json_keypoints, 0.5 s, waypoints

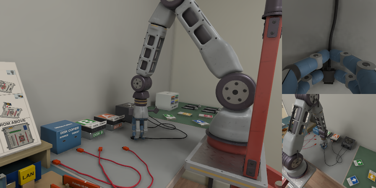R 674 -3 16, -1 -1 -100, -71 71 0, 0, tips 18 -5 147, 18 8 148, -18 16 146, -18 -17 146. Base. Camera 235 745 346, 50 -85 -15, -85 -52 6
{"arm": {"points": [674.9, -2.0, 135.7, 681.3, -10.2, 15.7, 667.2, 3.9, 15.6], "thumb": [18.4, -5.4, 147.0], "index": [18.4, 7.6, 147.7], "middle": [-18.4, 15.5, 146.2], "ring": [-18.4, -17.1, 145.9]}, "base": [0.0, 0.0, 0.000]}

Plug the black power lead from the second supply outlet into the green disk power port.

{"arm": {"points": [695.8, 15.0, 159.9, 698.3, 4.6, 39.9, 687.5, 22.0, 39.9], "thumb": [18.3, 22.4, 129.2], "index": [18.4, -32.2, 119.9], "middle": [-18.4, -21.1, 124.4], "ring": [-18.4, 19.2, 125.2]}}
